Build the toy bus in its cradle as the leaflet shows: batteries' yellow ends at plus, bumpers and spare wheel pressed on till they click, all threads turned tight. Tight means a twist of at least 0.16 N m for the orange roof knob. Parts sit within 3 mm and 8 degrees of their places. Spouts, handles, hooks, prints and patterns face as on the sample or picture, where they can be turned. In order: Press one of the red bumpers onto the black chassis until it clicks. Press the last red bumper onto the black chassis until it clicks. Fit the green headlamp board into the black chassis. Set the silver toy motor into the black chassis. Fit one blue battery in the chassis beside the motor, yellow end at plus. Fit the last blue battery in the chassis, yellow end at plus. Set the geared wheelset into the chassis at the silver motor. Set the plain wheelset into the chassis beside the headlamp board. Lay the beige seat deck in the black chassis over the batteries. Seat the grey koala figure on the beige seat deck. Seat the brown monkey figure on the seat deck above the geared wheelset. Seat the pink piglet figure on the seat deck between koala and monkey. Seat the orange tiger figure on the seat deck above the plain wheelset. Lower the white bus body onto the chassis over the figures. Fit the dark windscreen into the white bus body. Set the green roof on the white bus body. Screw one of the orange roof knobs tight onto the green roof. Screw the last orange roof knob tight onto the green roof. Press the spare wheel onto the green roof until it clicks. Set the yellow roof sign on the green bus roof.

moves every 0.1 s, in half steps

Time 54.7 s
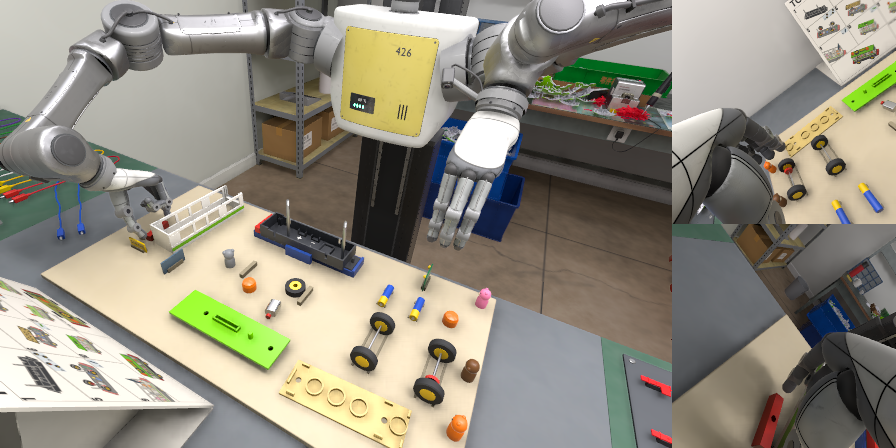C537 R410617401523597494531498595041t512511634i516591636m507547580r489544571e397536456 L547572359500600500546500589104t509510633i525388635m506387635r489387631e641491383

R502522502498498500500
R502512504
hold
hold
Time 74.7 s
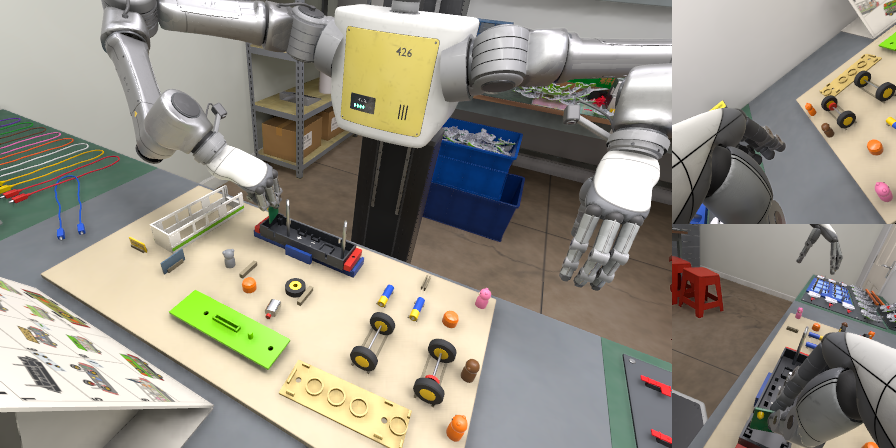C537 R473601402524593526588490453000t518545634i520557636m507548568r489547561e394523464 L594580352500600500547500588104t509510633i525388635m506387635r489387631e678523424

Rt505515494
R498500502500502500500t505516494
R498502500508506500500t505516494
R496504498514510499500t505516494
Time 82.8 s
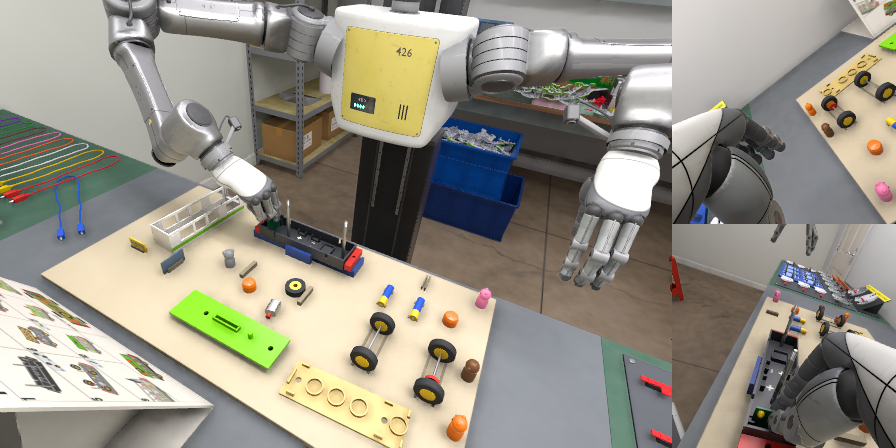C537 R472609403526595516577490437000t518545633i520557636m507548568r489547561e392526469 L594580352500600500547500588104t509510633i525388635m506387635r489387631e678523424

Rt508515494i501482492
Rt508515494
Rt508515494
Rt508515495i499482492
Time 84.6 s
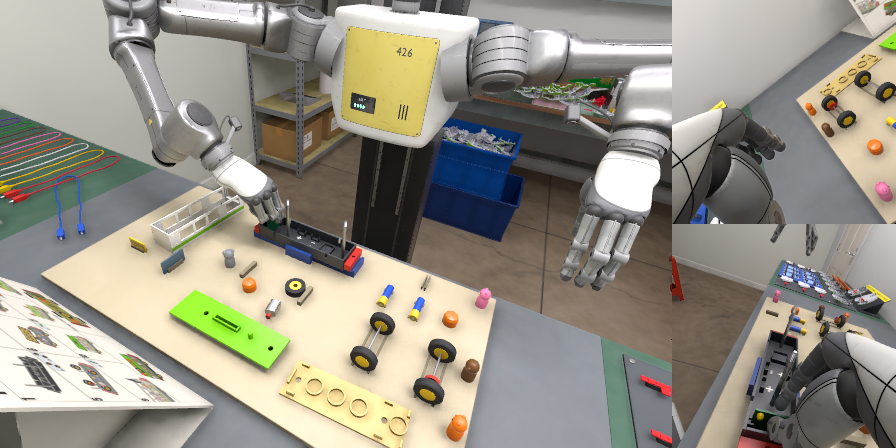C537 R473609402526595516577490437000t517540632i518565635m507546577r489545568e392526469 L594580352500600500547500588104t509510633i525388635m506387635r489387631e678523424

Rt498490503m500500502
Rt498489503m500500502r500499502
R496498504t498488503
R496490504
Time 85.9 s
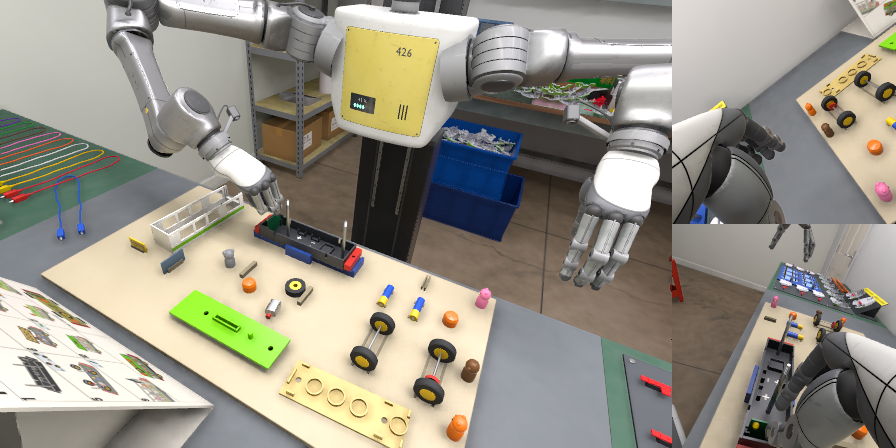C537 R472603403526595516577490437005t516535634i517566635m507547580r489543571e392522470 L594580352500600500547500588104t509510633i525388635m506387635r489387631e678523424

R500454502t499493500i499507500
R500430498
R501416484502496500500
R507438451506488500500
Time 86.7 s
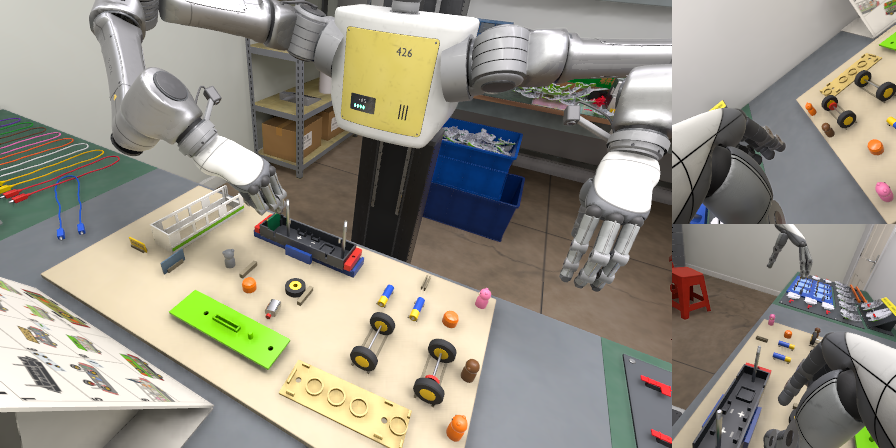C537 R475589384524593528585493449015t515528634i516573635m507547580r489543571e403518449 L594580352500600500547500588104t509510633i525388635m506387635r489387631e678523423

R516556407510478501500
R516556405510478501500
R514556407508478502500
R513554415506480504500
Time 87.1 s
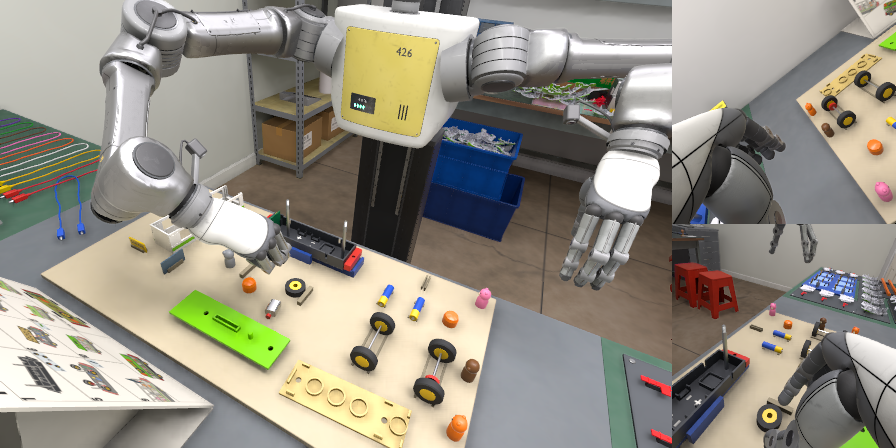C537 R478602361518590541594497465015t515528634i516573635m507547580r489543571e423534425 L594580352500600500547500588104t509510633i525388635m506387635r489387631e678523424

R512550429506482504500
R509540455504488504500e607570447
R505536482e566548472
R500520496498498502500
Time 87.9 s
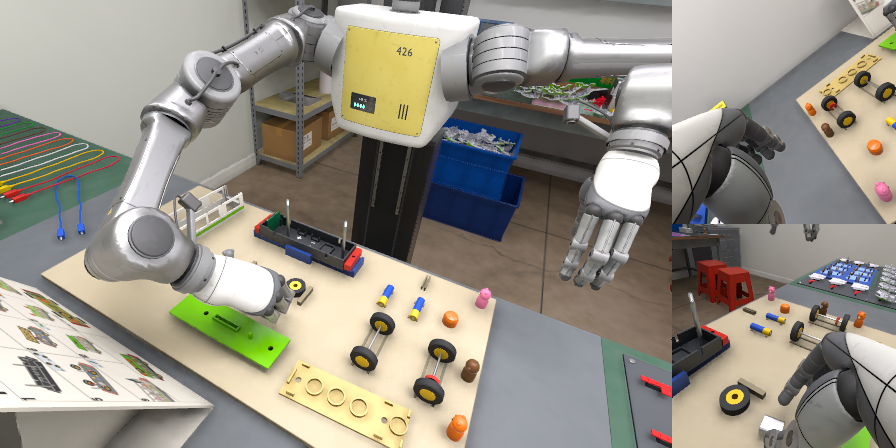C537 R480613350512588545597500475015t515528634i516573635m507547580r489543571e444549413 L594580352500600500547500588104t509510633i525388635m506387635r489387631e678522424

R498524502
R498528504500502500500
R500522506
R500512506
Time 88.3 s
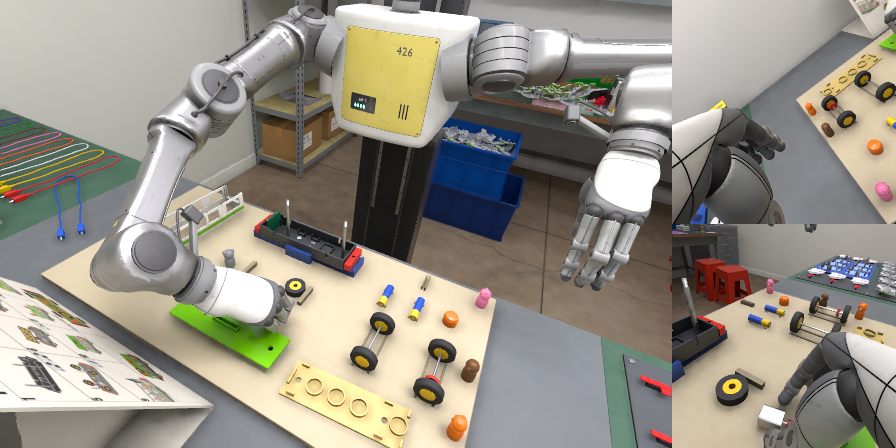C537 R480618349513588545596500474015t515528634i516573635m507547580r489543571e446554413 L594580352500600500547500588104t509510633i525388635m506387635r489387631e678522424

hold
hold
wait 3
R498498506
hold
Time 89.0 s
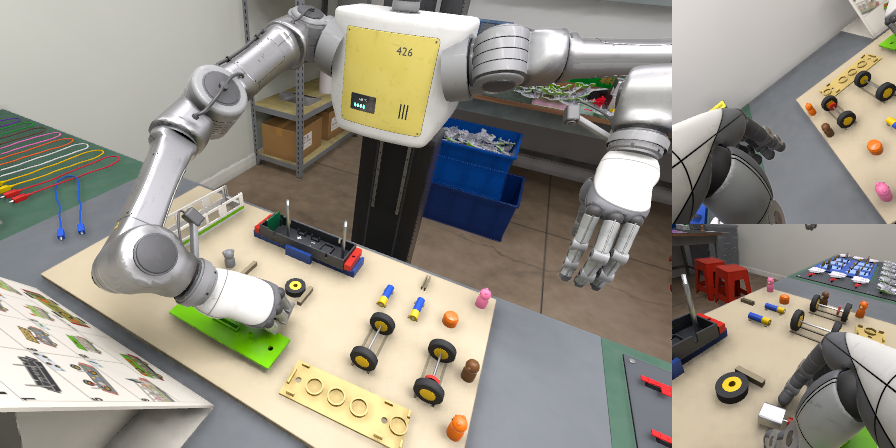C537 R480619350512588545596500474015t515528634i516573635m507547580r489543571e447554413 L594580352500600500547500588104t509510633i525388635m506387635r489387631e678522424

R500496506
hold
hold
Rt501504500i500497500
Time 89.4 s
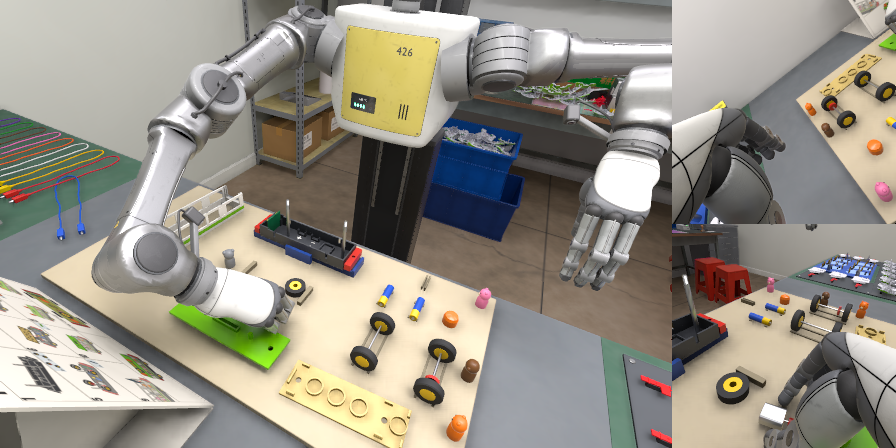C537 R480619350512588545596500474015t515528634i516573635m507547580r489543571e446554413 L594580352500600500547500588104t509510633i525388635m506387635r489387631e678522424

Rt501505500i500496500
Rt501505500i500496500
Rt500504500i500495500
Rt500503500i500495500
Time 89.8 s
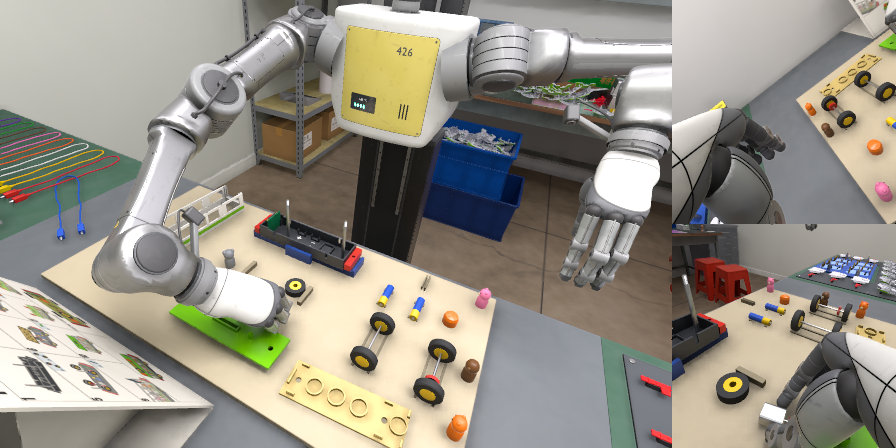C537 R480619350512588545596500474007t516534634i516568636m507547580r489543571e446554413 L594580352500600500547500588104t509510633i525388635m506387635r489387631e678522424

Rt501503500i501495500
Rt500504499i501495499
Rt501513496i502488496m500500497r500501497
Rt502521493i503480492r500500497
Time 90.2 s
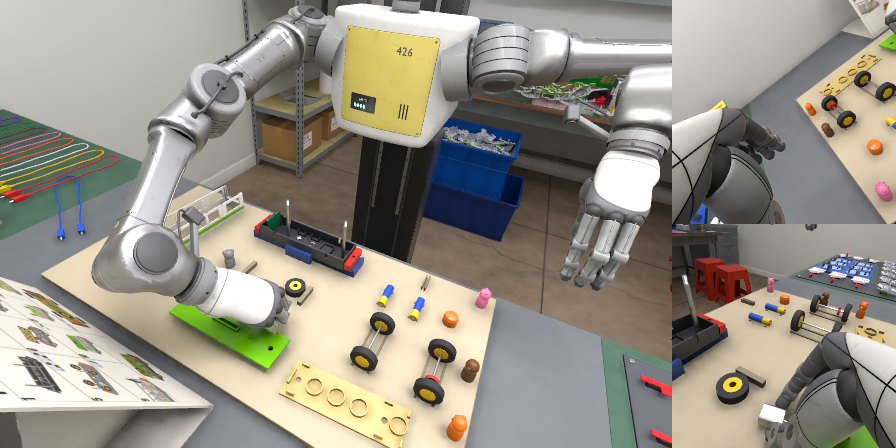C537 R480619350512588545596500474005t516535634i517566635m507547579r489544569e446554413 L594580352500600500547500588104t509510633i525388635m506387635r489387631e678522424

Rt502522492i503479492m500500496r500500497
Rt503523492i504478492m500500497r500500497
Rt502523492m500500497r500500497
Rt502523492m500500497r500500497
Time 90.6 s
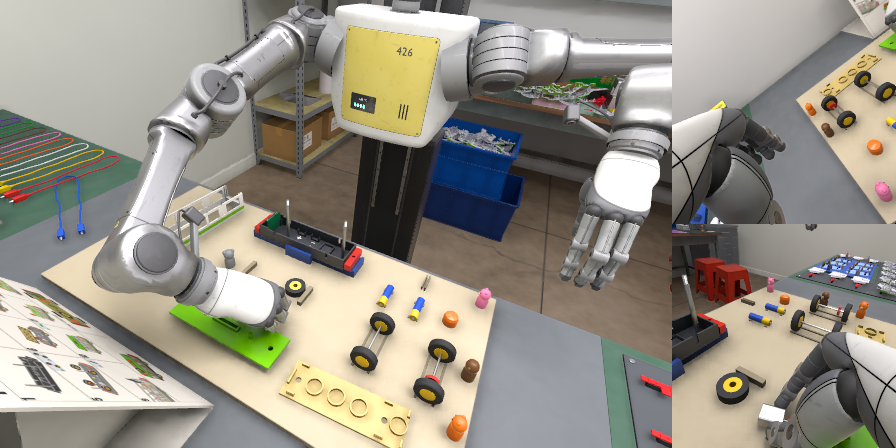C537 R480619350512588545596500474005t516535634i519565636m507547575r489544566e446554413 L594580352500600500547500588104t509510633i525388635m506387635r489387631e678522424

Rt502523492m500500497r500501497
Rt502523492i502479491m500500497r500501497
R500488506t503523492m500500497r500501497
R500468506t503523492m500500497
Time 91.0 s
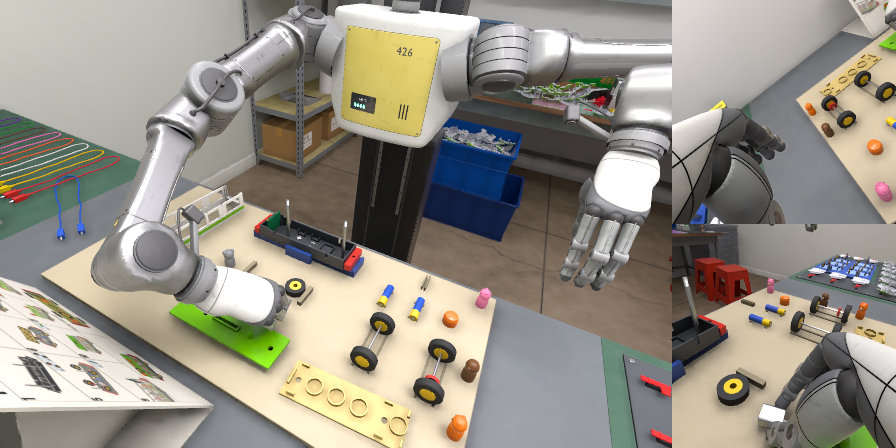C537 R480617350512588545596500474005t516535634i517565635m507547571r489545562e446553413 L594580352500600500547500588104t509510633i525388635m506387635r489387631e678522424

R507454520500504500500t503523492m500500497r500501498
R521448545500508500500t503523492m500501498e424436533
R534452568500514500500t503523492r499502499
R545466583500518500500t503523492m500501499
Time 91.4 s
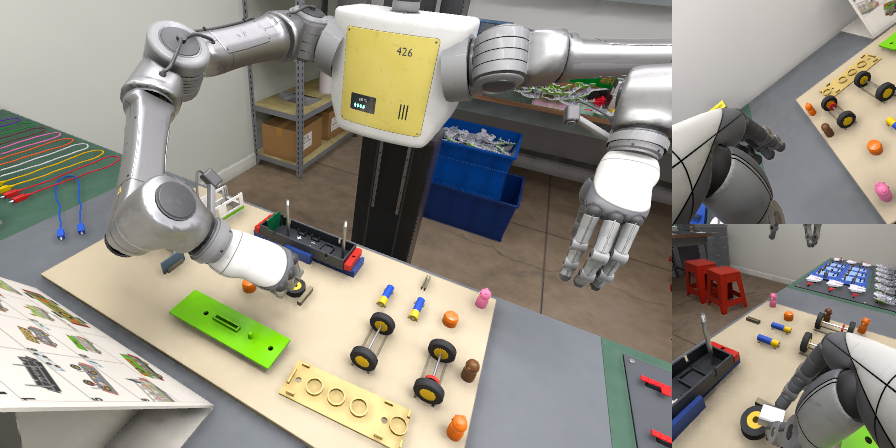C537 R486608360515589544594501467005t516535634i517565635m507548568r489547560e431539419 L594580352500600500547500588104t509510633i525388635m506387635r489387631e678522424

R552478593500520500500t503523492
R552484597500520500500t503523492
R550484593502518500500t503523492
R545488585502518500500t503523492
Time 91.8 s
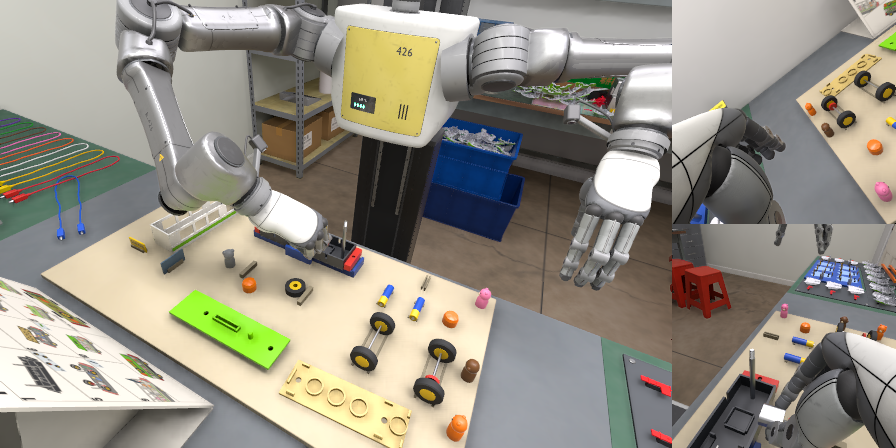C537 R496605377519589542589502455005t516535634i517565635m507548568r488547560e417529430 L594580352500600500547500588104t509510633i525388635m506387635r489387631e678522424

R534498566502514498500t503523492
R518516539502508498500t503523492
R507520518t503523492
R502510508t503523492
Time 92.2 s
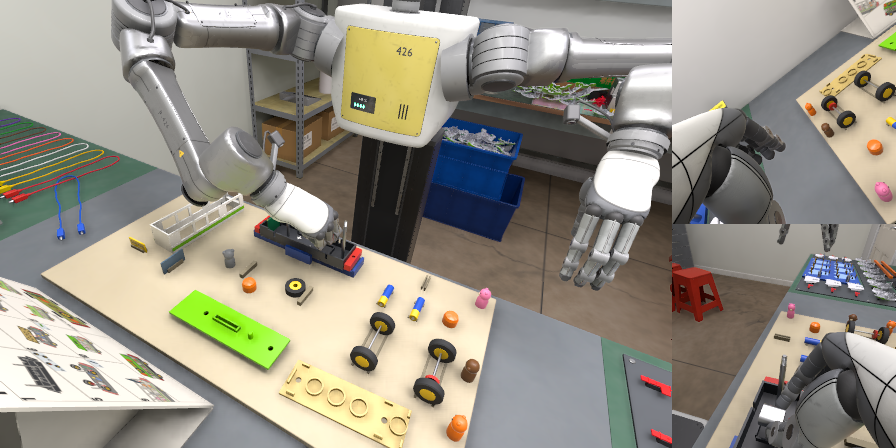C537 R501607386522588541586502449005t516535634i517565635m507548568r488547560e414527433 L594580352500600500547500588104t509510633i525388635m506387635r489387631e678522423

Rt503523491
R500498504t503523491
hold
hold
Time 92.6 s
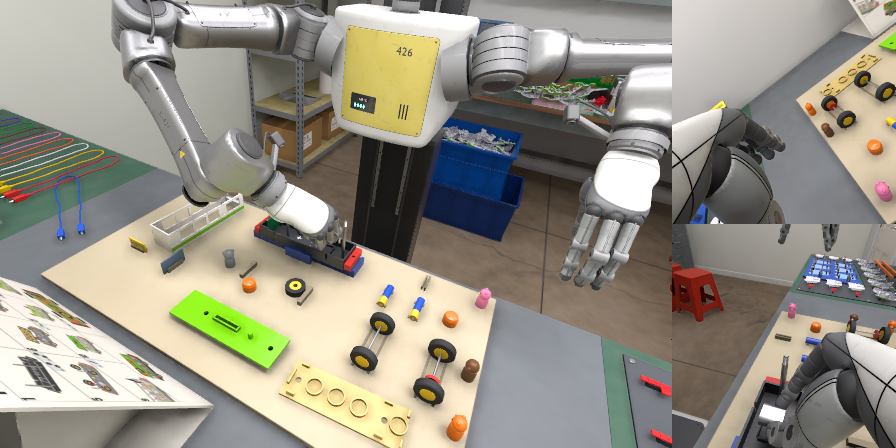C537 R501607386522588541586502449005t516535634i517565635m507548568r488547560e414528433 L594580352500600500547500588104t509510633i525388635m506387635r489387631e678522424

hold
R500500500
hold
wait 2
R498502502498500502500
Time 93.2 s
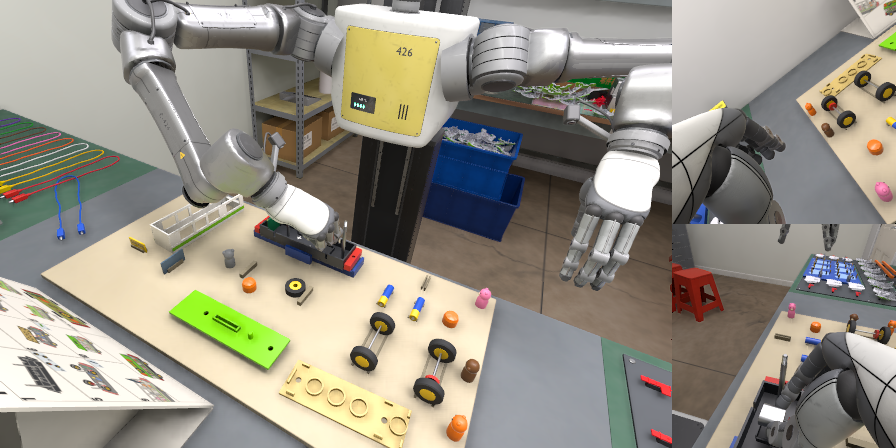C537 R501607386522588541586502449005t516535634i517565635m507548568r488547560e414528433 L594580352500600500547500588104t509510633i525388635m506387635r489387631e678522424

R498506502
R500510502500500502500
R500514502
R500514502
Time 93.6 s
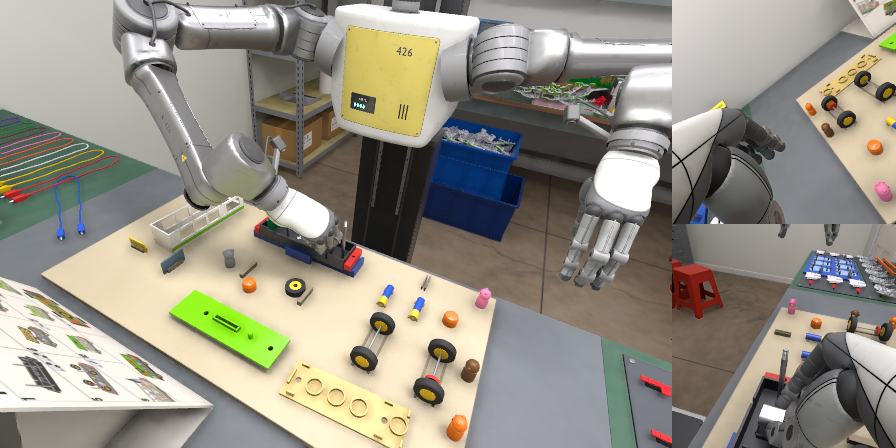C537 R501610386521589541586503449005t516535634i517565635m507548568r488547560e415529432 L594580352500600500547500588104t509510633i525388635m506387635r489387631e678522424

R498514502
R498512502
R500512504
R500512504
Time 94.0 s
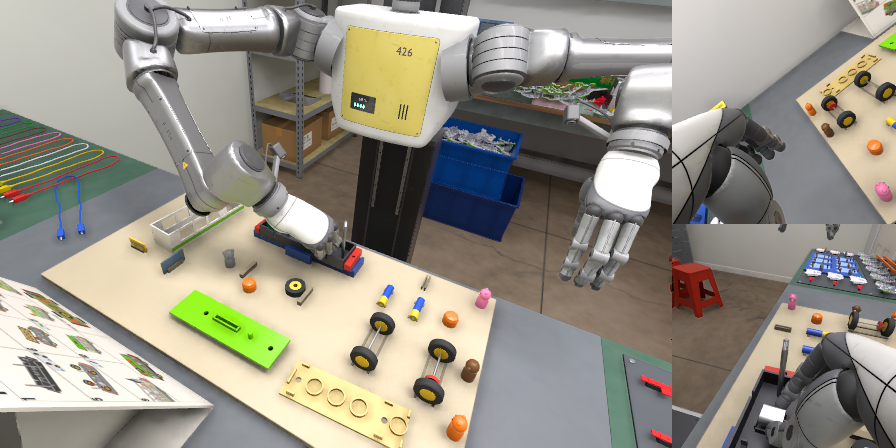C537 R501612386521589541586503449005t516535634i517565635m507548568r488547560e415531432 L594580352500600500547500588104t509510633i525388635m506387635r489387631e678522424

R500512502
hold
hold
R498502504
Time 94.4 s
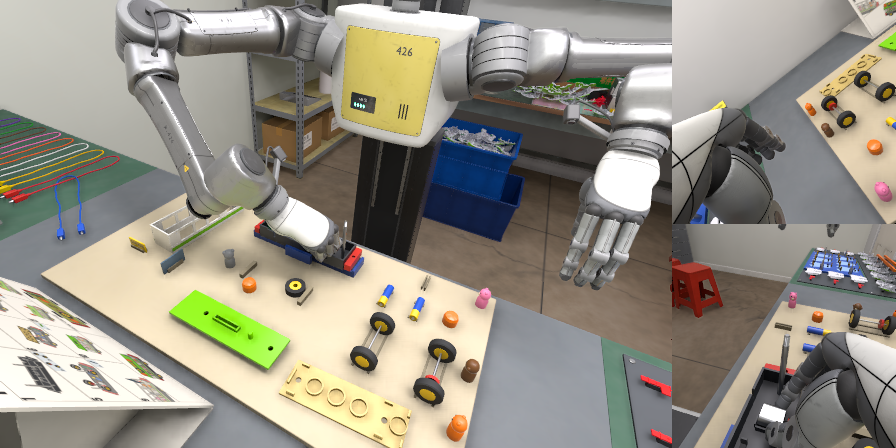C537 R501614386521589541586503449006t516535634i517564635m507548568r488547560e415532432 L594580352500600500547500588104t509510633i525388635m506387635r489387631e678522423

R498498504
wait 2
Rt503518495i502485495
Rt501506499i501495499
Rt500499500i500501500
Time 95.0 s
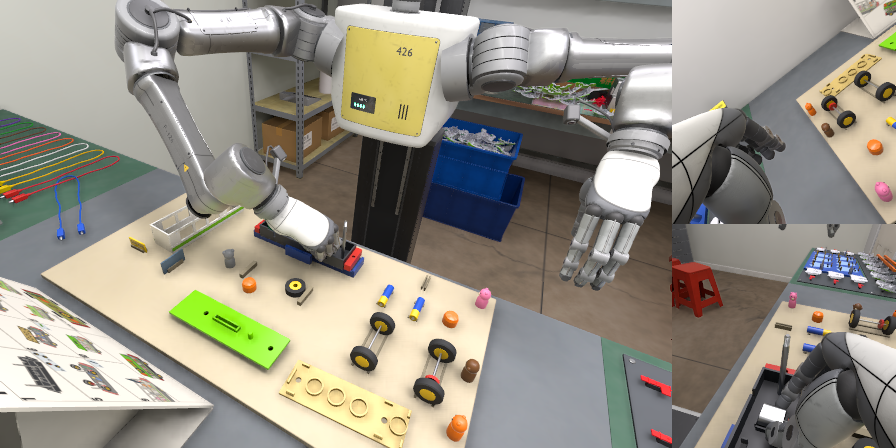C537 R501614386521589541586503449006t516535634i517565635m507548568r488547560e415531432 L594580352500600500547500588104t509510633i525388635m506387635r489387631e678522423

hold
Rt500499499
R500498502i500500499
Rt500498500i500501500
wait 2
Ri500501500m500500502r500498503
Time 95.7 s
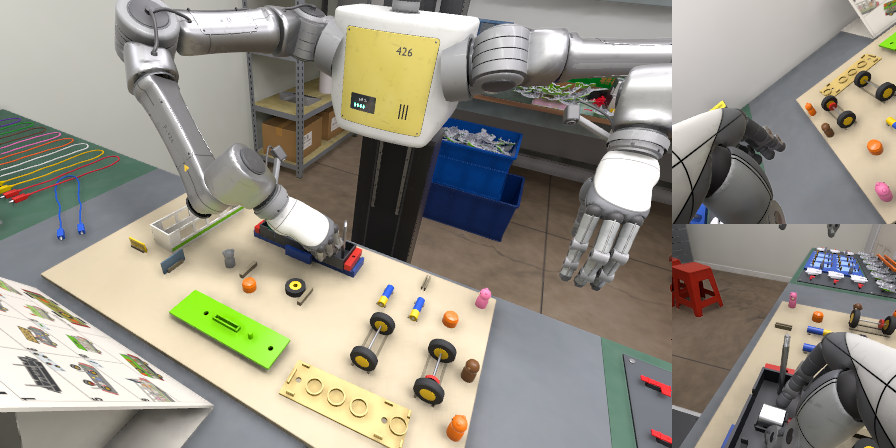C537 R501614386521589541586503449011t515531634i517568635m507548568r488547560e415531432 L594580352500600500547500588104t509510633i525388635m506387635r489387631e678522424

Ri499501500m500499508r500499505
Rm500500506r501499506
R498496502i499501500m500497506r501499506
R498484502m499498504r500499505
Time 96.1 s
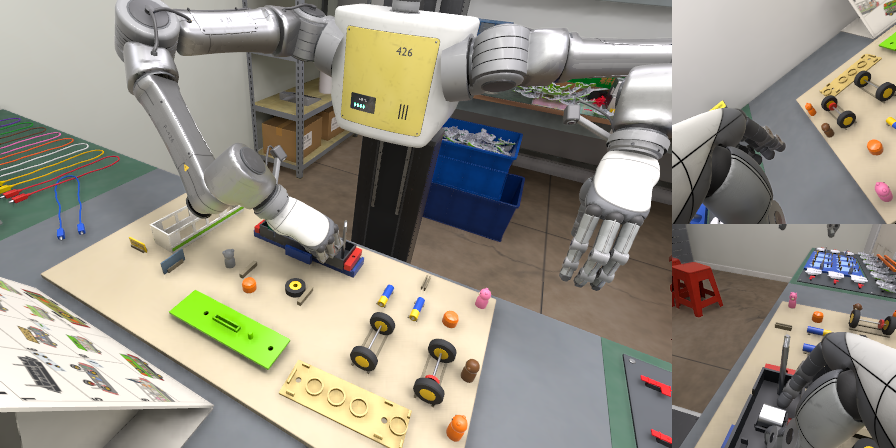C537 R501613386521589541586503449011t515531634i516569635m507547575r489545567e415531432 L594580352500600500547500588104t509510633i525388635m506387635r489387631e678522424

R500472502m499500505r500498504
R500466504
R500468504m500501502
R498480502r500500501
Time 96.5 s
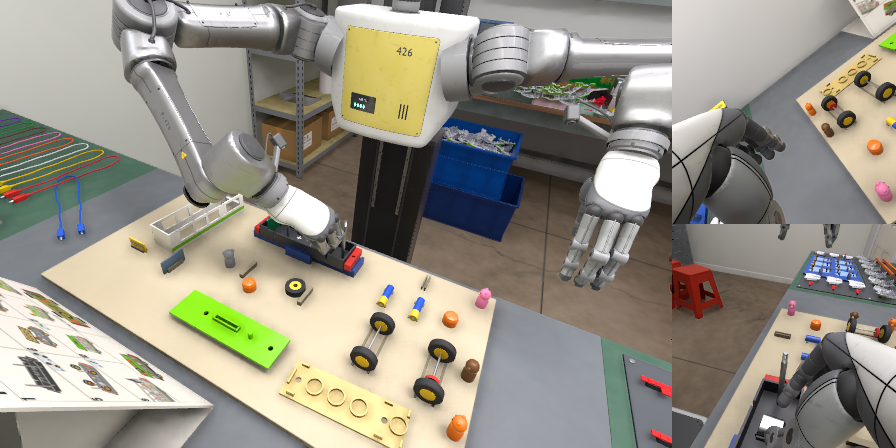C537 R501607386521589541586503449011t515531634i516570635m507547579r489543571e415527433 L594580352500600500547500588104t509510633i525388635m506387635r489387631e678522424

R498492502m500500501
hold
hold
R500478502t500501500i500498500
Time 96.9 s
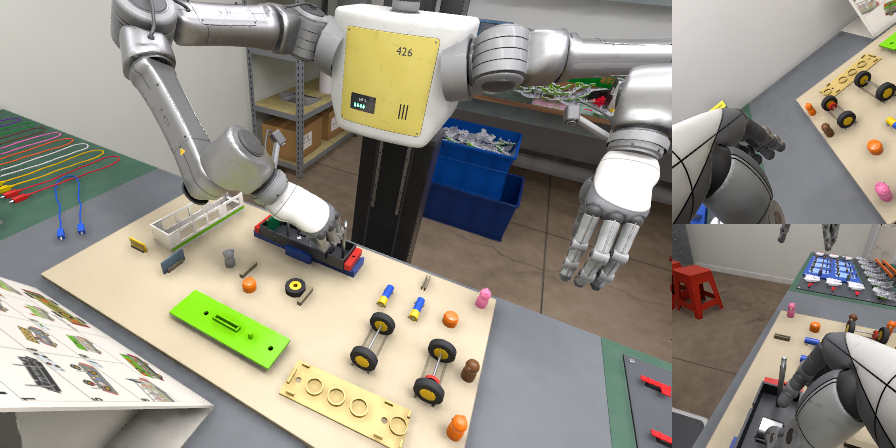C537 R501606386521589541586503449011t515531634i516570635m507547580r489543571e415526433 L594580352500600500547500588104t509510633i525388635m506387635r489387631e678522423

R500456502
R502430500498500500500t500509498i501490497m500500498r500500498
R512420493t500501500i500499500m500501500r500500499
R534440474494498502500t500505499i501494499m500500499
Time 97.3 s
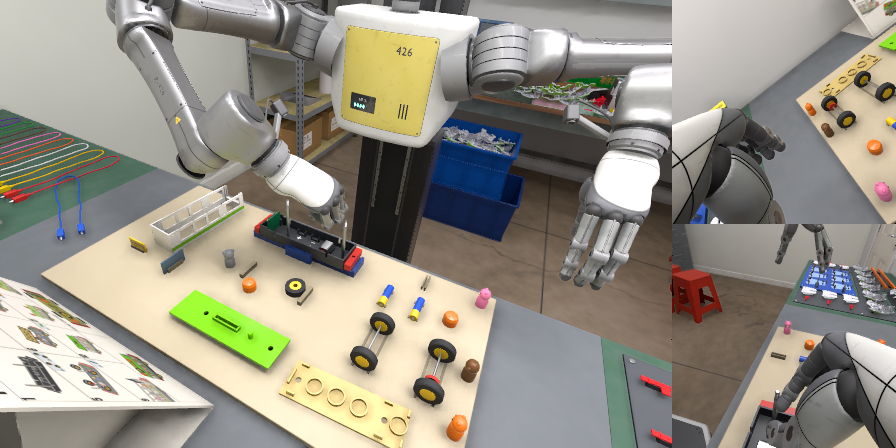C537 R502593385521589540586503449003t516536633i517564634m507547579r489544570e415517434 L594580352500600500547500588104t509510633i525388635m506387635r489387631e678522424

R557476456488496505500t499497501i499504501m500500501r500500501
R569516448486496507500m500500501
R569546448486498505500
R567560450484498505500
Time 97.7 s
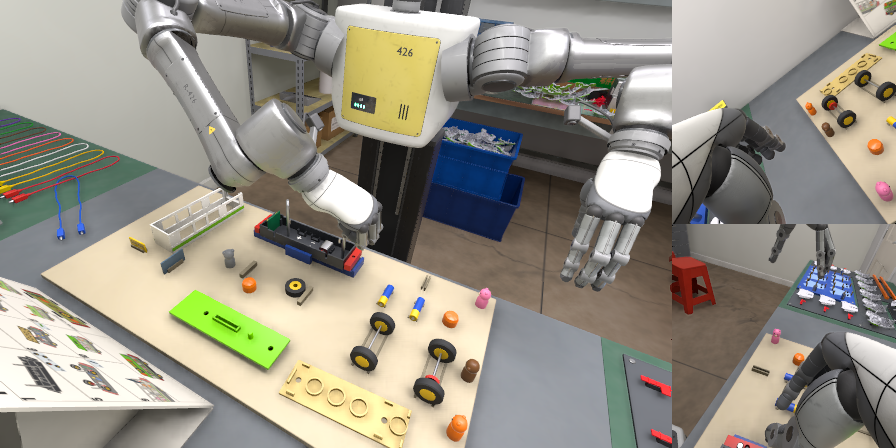C537 R518597372516593532587502451007t516533634i517567635m507547580r489544571e428517423 L595580352500600500547500588104t509510633i525388635m506387635r489387631e678522423

R565564452484498505500
R559560456486498503500
R550554463486498503500
R531546478490498503500
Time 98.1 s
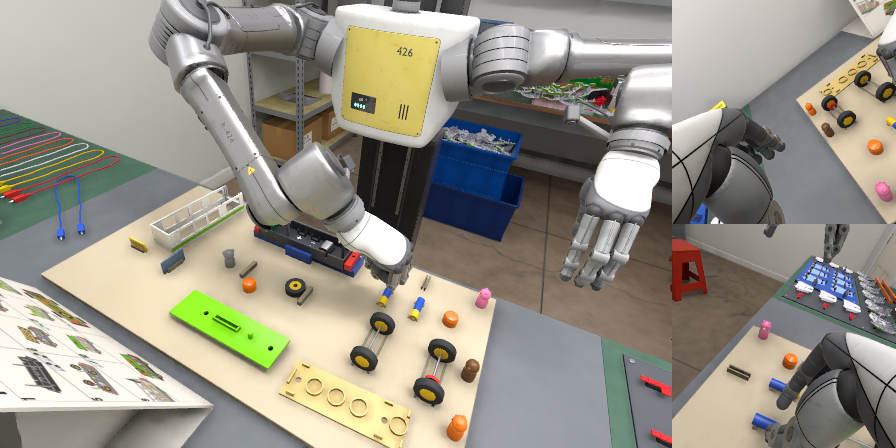C537 R530609362512596524588500453008t516533634i517567635m507547580r489544571e441526414 L594580352500600500547500588104t509510633i525388635m506387635r489387631e678522423

R513536491
R504520500
R500506502
R498500502498500500500
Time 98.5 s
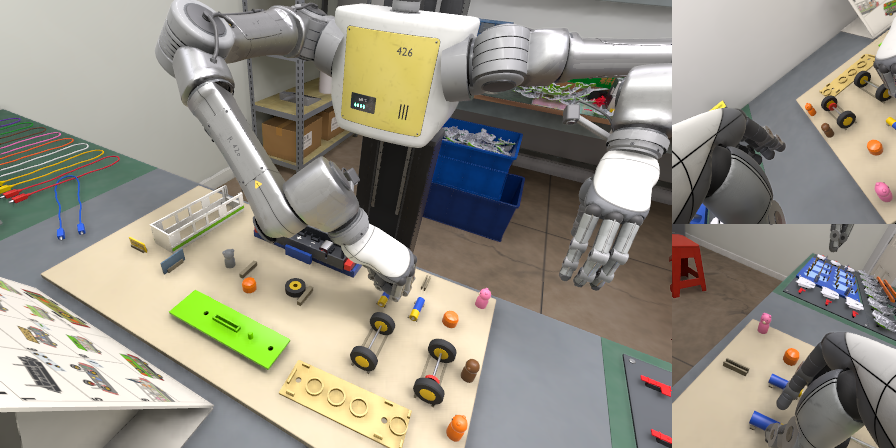C537 R531613362512597523589500454008t516533634i517567635m507547580r489544571e443530413 L594580352500600500547500588104t509510633i525388635m506387635r489387631e678522423

R500498502
R500500504
R500512504
R498522502
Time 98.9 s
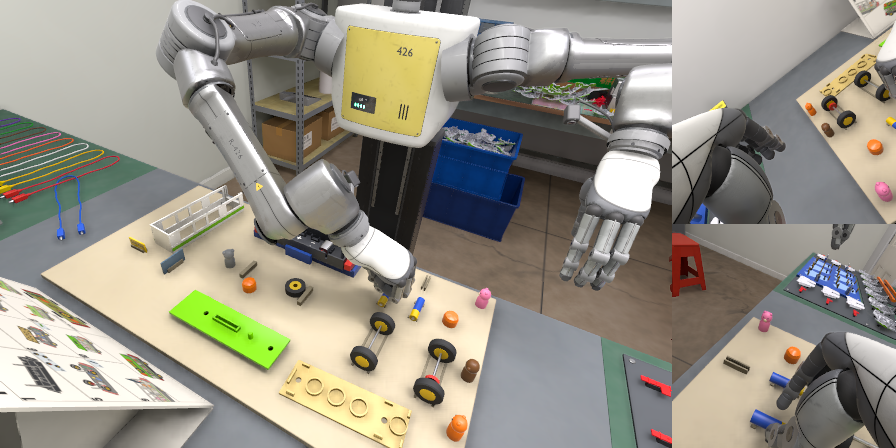C537 R531615362512597523589500454008t516533634i517567635m507547580r489544571e443531412 L594580352500600500547500588104t509510633i525388635m506387635r489387631e678522423

R498526502
R500522502
R500512504
hold
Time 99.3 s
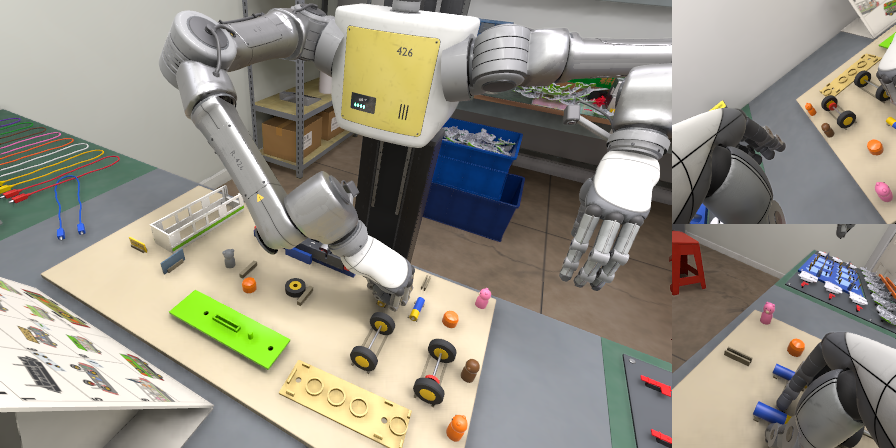C537 R531619362512597523589500454008t516534634i517567635m507547580r489544571e444534412 L594580352500600500547500588104t509510633i525388635m506387635r489387631e678522423

hold
Rt500503500i500498500
Rt501504500i501497500
Ri501497500
Rt501505500i500496500
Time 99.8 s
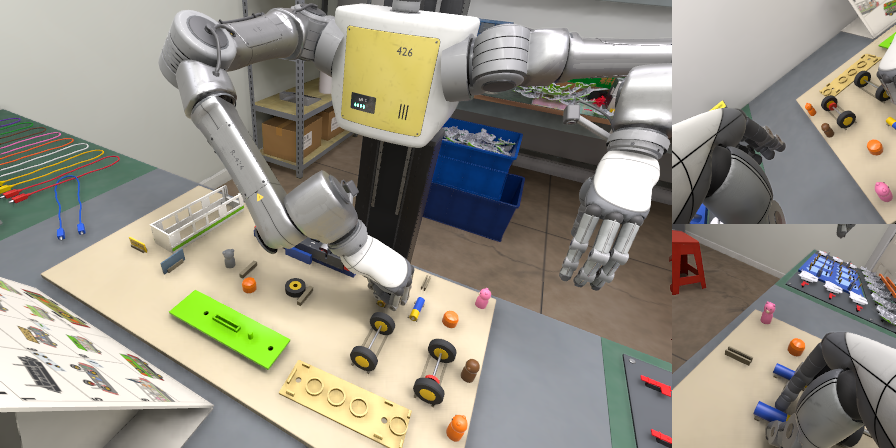C537 R531619362512597523589500454004t516536634i517564635m507547580r489544571e444534412 L594580352500600500547500588104t509510633i525388635m506387635r489387631e678522423

hold
Rt501502500i500498500
Rt500505499i500497499m500500499
Rt501510497i502492497m500500497r500500497
